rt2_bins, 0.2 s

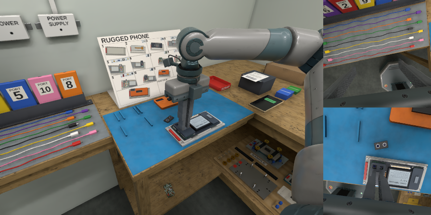R 454 -299 38, -2 0 -100, 6 -100 0, 9. L 554 249 227, 0 0 -100, 0 -100 0, 128. Base. Head -28 34. Camera 132 -42 385, 73 -39 -56, -47 -88 0

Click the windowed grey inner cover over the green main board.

0 128 128 125 128 128 128 243 128 128 128 128 128 128 0 128 128 128 128 128
